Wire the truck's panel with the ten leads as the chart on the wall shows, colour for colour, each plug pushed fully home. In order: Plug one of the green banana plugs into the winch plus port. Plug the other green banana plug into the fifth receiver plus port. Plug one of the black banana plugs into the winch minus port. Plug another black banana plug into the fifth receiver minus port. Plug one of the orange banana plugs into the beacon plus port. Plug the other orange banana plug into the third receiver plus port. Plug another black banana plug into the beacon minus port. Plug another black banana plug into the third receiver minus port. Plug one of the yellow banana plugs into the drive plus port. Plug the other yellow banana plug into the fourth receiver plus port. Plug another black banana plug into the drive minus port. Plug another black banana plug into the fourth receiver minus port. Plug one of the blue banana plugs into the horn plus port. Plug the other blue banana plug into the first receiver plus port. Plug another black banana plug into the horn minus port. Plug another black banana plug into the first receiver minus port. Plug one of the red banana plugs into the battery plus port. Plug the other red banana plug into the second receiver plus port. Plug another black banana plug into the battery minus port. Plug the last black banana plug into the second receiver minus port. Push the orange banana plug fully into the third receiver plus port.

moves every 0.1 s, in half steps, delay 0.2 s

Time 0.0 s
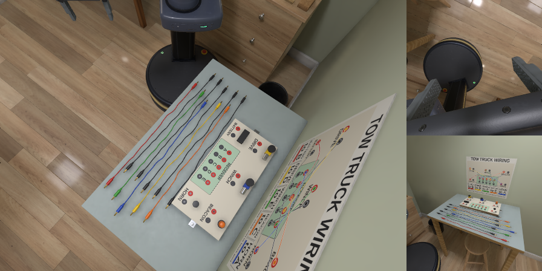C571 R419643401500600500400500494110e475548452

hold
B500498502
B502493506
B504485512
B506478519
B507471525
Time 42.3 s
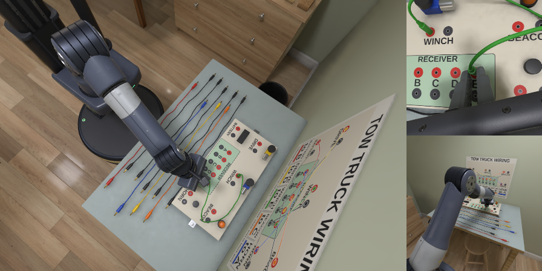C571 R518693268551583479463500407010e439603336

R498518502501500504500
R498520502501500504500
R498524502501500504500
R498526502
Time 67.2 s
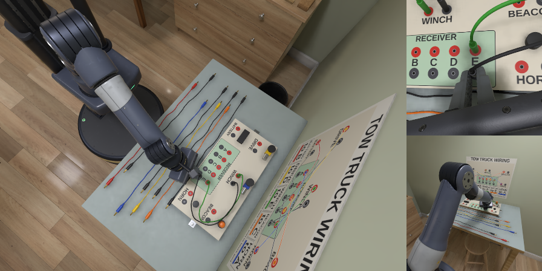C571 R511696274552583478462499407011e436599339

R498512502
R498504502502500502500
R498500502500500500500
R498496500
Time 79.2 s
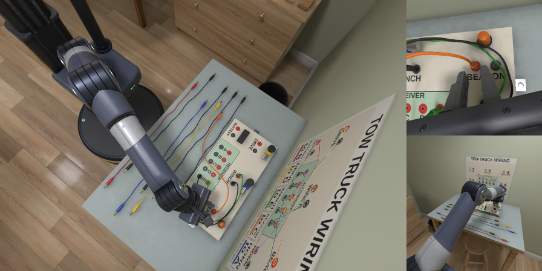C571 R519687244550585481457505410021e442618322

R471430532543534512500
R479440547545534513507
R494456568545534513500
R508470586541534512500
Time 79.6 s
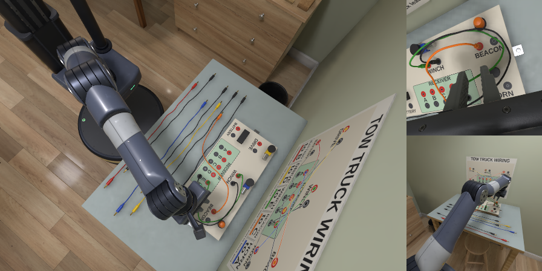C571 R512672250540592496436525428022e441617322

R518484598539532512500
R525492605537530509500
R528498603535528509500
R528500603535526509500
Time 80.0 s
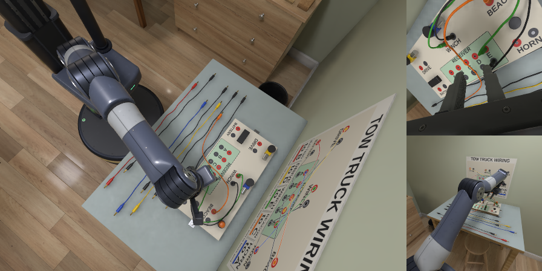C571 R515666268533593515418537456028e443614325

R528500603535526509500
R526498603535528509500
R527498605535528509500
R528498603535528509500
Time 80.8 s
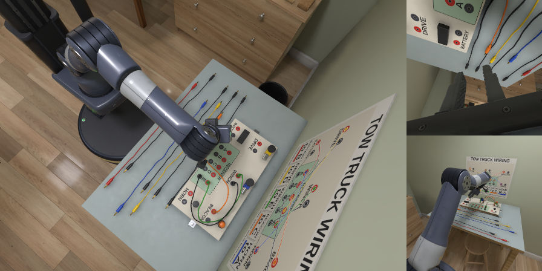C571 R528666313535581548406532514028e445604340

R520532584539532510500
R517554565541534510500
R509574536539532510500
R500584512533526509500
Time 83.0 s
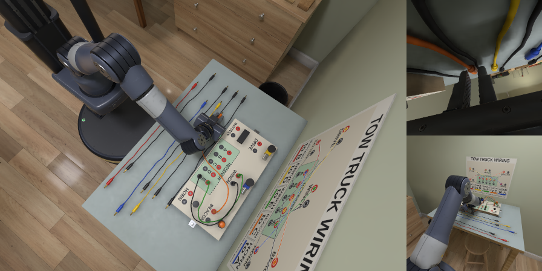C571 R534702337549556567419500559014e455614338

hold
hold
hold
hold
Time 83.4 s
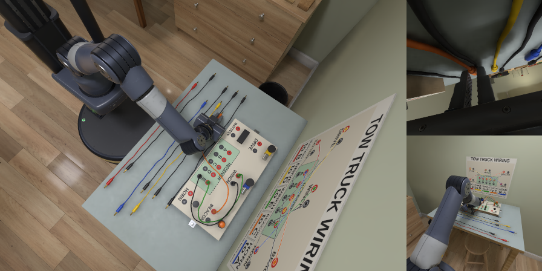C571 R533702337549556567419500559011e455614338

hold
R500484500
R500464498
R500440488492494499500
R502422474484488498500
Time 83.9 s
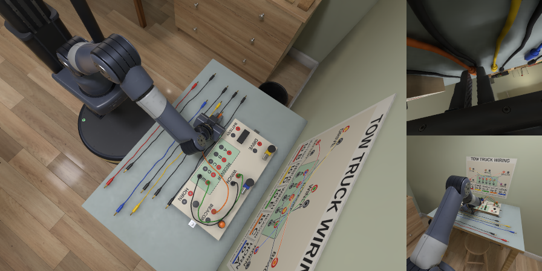C571 R534701337549556567419500559010e455613338

R503410462476482497500
R505404452470478496500
R505402448468478495500
R507404451468478495500
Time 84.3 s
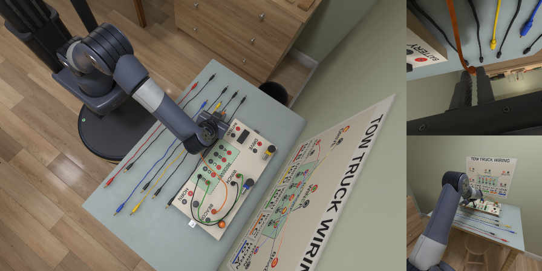C571 R534686332544563564415507552010e451608341

R507402449467476493500
R507408449467476493500
R508410443461476490500
R509418437456476485500
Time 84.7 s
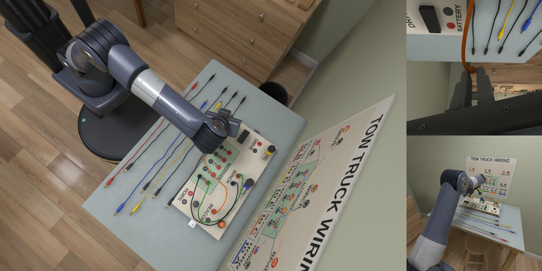C571 R536665320537576554408521533010e450606341

R510426431447474478500
R513436425441474475500
R513444421437474475500
R514454419437476475500
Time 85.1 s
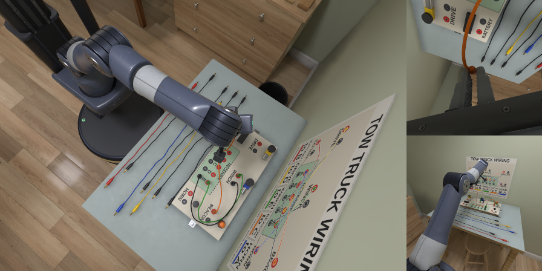C571 R538647306537587533407537506010e452609340

R514462419437480475500
R514464417435482476500
R514466417431482476500
R514468417433484476500
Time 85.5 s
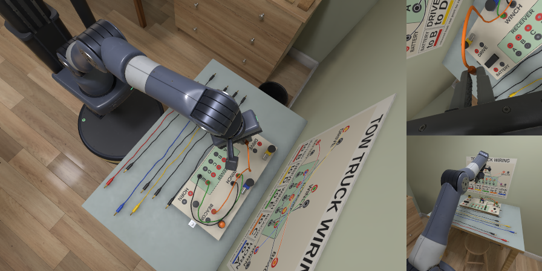C571 R541636289550587500418547469010e449606341

R511470421438486483500
R506476428441488489500
R489498450445488492500
R471524480452490495500
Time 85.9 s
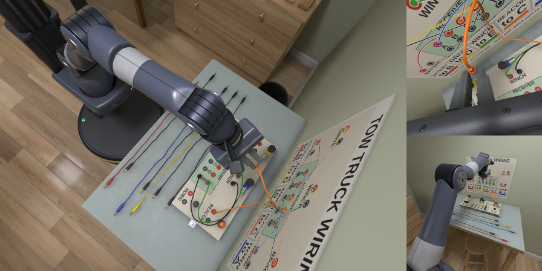C571 R545630271564570468430536438010e444600344

R451550519466494499500
R442568552480496501500
R438574568493496509500
R436576567503498519500
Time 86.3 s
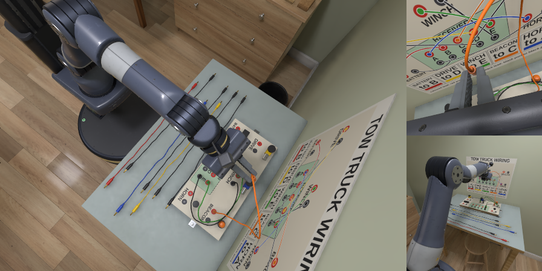C571 R540634266569554451436513424010e436593350

R438576568507498521500
R440578566507496521500
R445584559507496521500
R452592550509496523500
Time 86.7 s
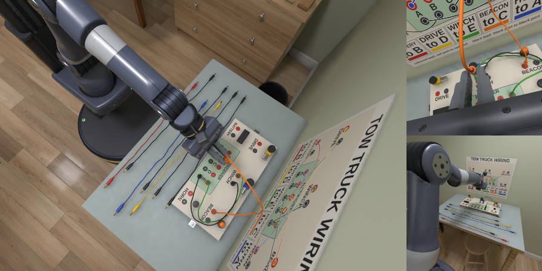C571 R526650281565559452437505422010e427586359

R471604532513498522500
R490612513515498522500
R509608495515498522500
R523592483515500520500
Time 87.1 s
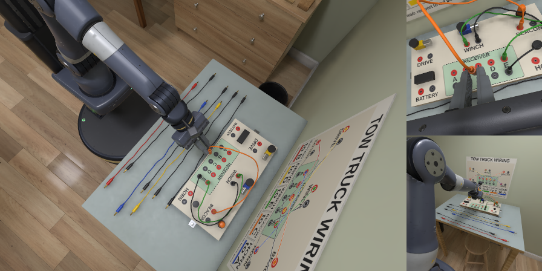C571 R517671291555572458439501421010e427586361

R539554471
R548522464504500503500
R539504469500500500500
R527500478
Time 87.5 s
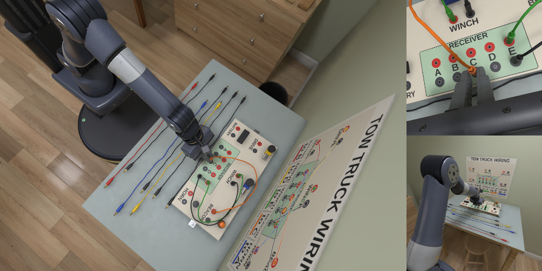C571 R522690288545583466439500421010e440595351

R514498490
hold
hold
hold
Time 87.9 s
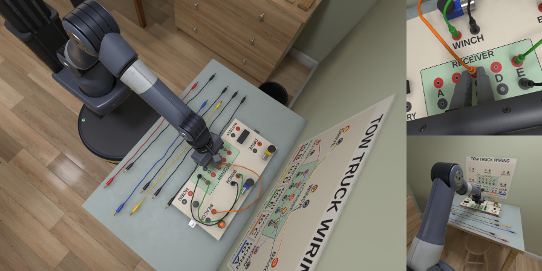C571 R529691283544583466439500421010e445600347

R498498500
hold
hold
R498498500
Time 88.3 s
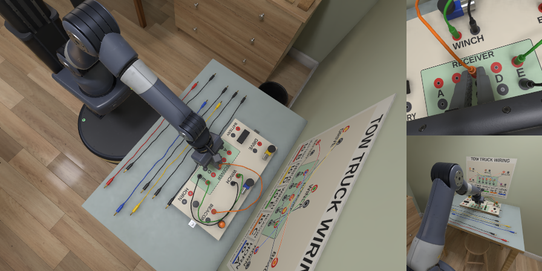C571 R529691283545583466439500421010e445599347

R498500500
R498504500
R498506500
R498506500
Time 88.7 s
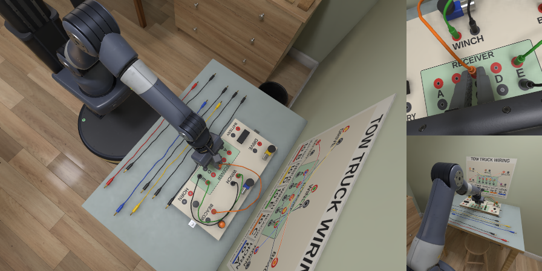C571 R529691283545583466439500421010e445600347

R498506500
R498510500
R498514500
R498514500
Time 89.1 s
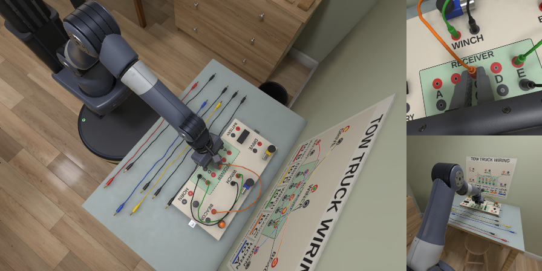C571 R529692283545582466439500421010e445600347

R498516500
R498516500502500502500
R496520499503500505500
R496524499
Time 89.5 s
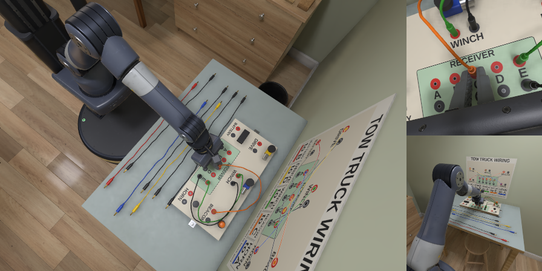C571 R529694283545582466439500421010e446601347

R496528501
R496532501503500507500
R496528499505500507500
hold
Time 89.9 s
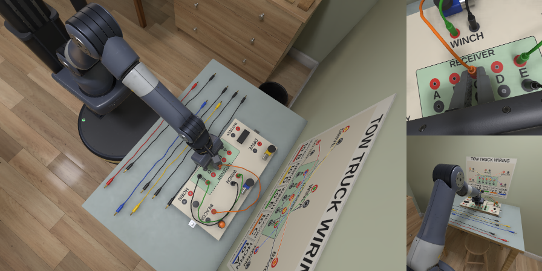C571 R529695283545582466439500420011e446601346

R496510499502502502500
R496502499500502502500
R496496499500500502500
R498492500500500500500
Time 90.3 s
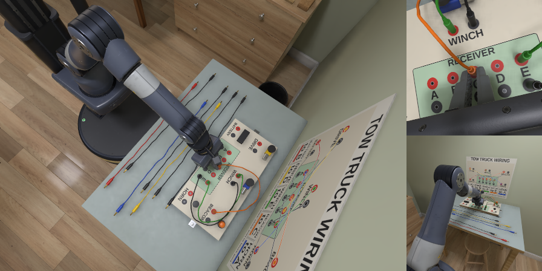C571 R529696283544583466439500420010e447602346

R498490500
hold
hold
R498494500
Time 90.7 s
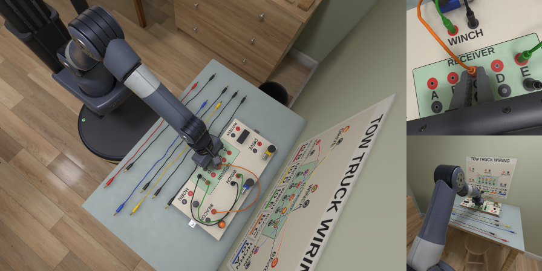C571 R529696283544584467439500421010e447602346

R498498500500500500511
hold
hold
hold
R496498501
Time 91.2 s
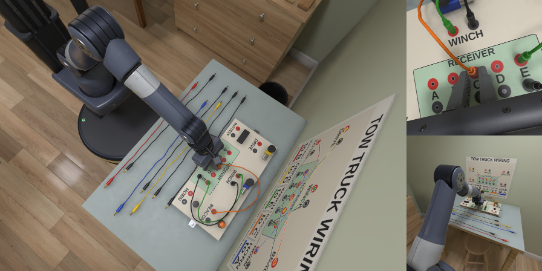C571 R529696283544584467439500421020e447602346

R491484507
R484466512500498502500
R477446517498490512500
R471430520496482526500
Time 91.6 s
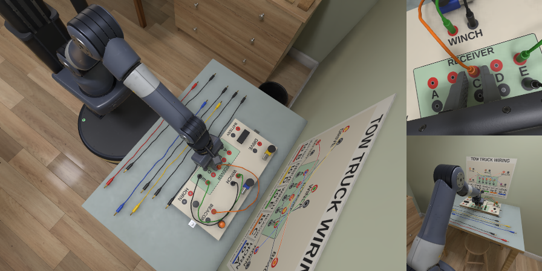C571 R528695283544584467439500421021e446601346

R466418523495474536500
R460418523494470542500
R452426511493466548500
R448442497495466548507
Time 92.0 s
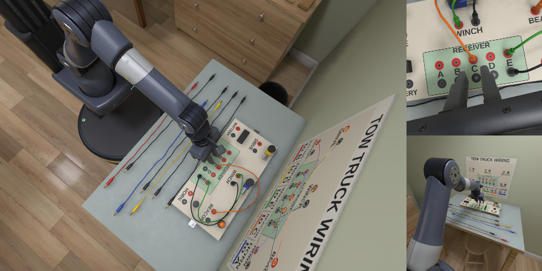C571 R523681287533589469450489414021e441595352

R442460482495468548500
R436474470493468548500
R431486460493466548500
R428494453493466548500
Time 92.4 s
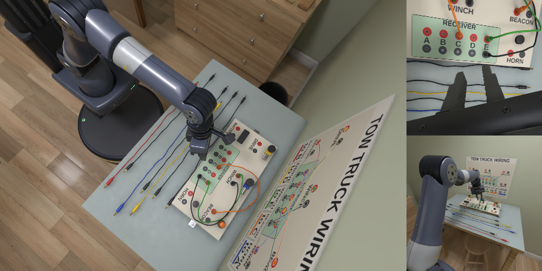C571 R512668287509595470480472406028e440594353

R427498449493468548500
R427500447493468548500
R429502449493468546500
R427500449493466546500
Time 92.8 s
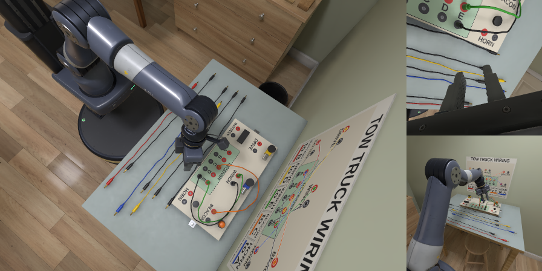C571 R497666278483592465515467407028e441596349

R428504451493466548500
R436514456493468548500
R443532461493466548500
R454550469493468546500
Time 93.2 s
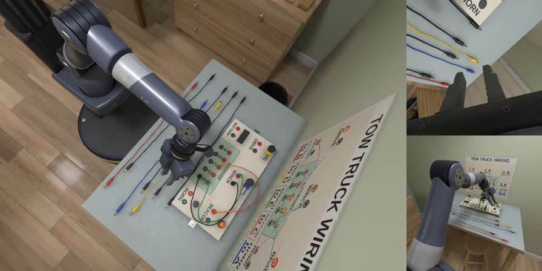C571 R482666267463581454548474416028e441597347

R472570482492470539500
R489586492495474536500
R496582499496482526500
R498570502498490514500
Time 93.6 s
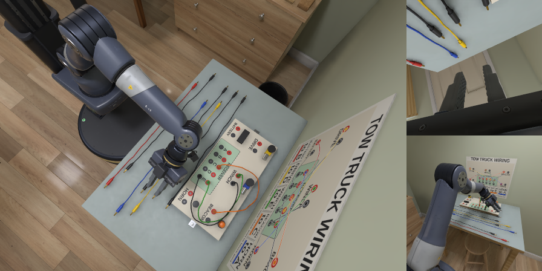C571 R472677260452564440573491432028e444601344

R500550502
R500534502500498502500
R498518502
hold
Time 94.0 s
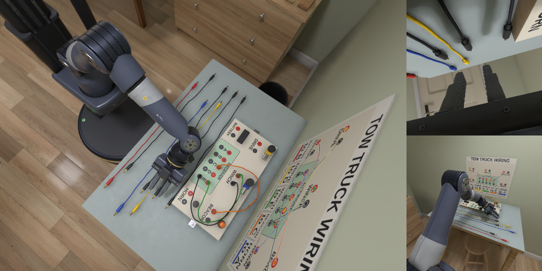C571 R472693260449556435579500439028e450608340

hold
hold
R500508500500500498485
R500518500499502496500
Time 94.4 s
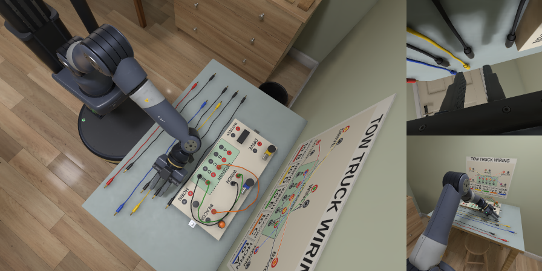C571 R472695260449556434579501439028e451609340

R498526502
R498526502500500500500
R500520500
R500514500
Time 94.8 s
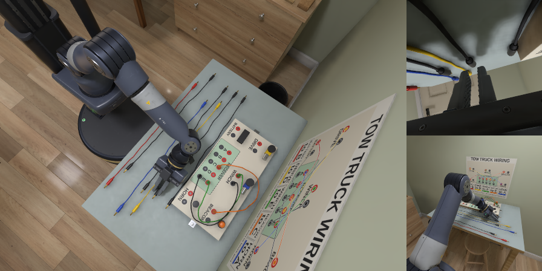C571 R472699260450556434579499439013e452610339

R498510502
hold
hold
R498498500500500500487
